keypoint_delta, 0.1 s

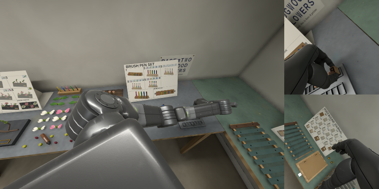R 603 191 -172, 0 100 0, 84 0 55, 96, tips 15 -12 123, 21 106 124, 4 106 125, -13 107 122, -28 104 102. L 405 618 401, -1 100 1, 13 2 -99, 6, tips 15 -32 124, 16 -60 125, 7 -45 62, -10 -42 56, -22 -42 51. Base. Head 57 48. Camera 671, 0 75 66, 100 0 0

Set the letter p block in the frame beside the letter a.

R500500500 L500506500500500505501500494t505468486i506531485m500500500r500501501l500500500 B500500500
